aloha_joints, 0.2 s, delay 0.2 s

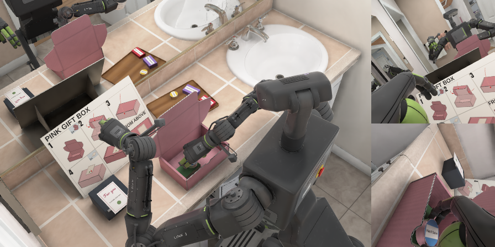R joints 54 27 -80 125 27 -71 14, 387 25 46, 39 -11 -91, 31 95 2, 43, tips 16 17 124, 24 75 125, 7 74 125, -10 42 56, -22 42 51. L joints 55 43 -16 124 43 -92 38, 521 239 342, 46 -15 -87, -88 1 -47, 50, tips 15 -15 124, 23 -79 125, 6 -79 125, -10 -40 66, -21 -39 60. Torso joints 403. Base. Camera -195 682 1356, 42 -47 -77, -79 -61 -6
[0.955, 0.751, -0.275, 2.156, 0.744, -1.603, 0.667, 0.52, 0.015, -0.015, 0.124, 0.023, -0.079, 0.125, 0.006, -0.079, 0.125, -0.010, -0.040, 0.066, -0.021, -0.039, 0.060, 0.947, 0.478, -1.395, 2.174, 0.464, -1.238, 0.247, 0.44, 0.016, 0.017, 0.124, 0.024, 0.075, 0.125, 0.007, 0.074, 0.125, -0.010, 0.042, 0.056, -0.022, 0.042, 0.051, 0.403, 0.000, 0.000, 0.000]

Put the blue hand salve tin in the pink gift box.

[0.956, 0.750, -0.277, 2.154, 0.743, -1.603, 0.666, 0.52, 0.015, -0.014, 0.124, 0.023, -0.079, 0.125, 0.006, -0.080, 0.125, -0.010, -0.040, 0.066, -0.021, -0.039, 0.060, 0.932, 0.479, -1.402, 2.161, 0.447, -1.221, 0.244, 0.30, 0.015, 0.018, 0.124, 0.024, 0.075, 0.126, 0.007, 0.073, 0.125, -0.011, 0.042, 0.056, -0.021, 0.041, 0.052, 0.403, 0.000, 0.000, 0.001]
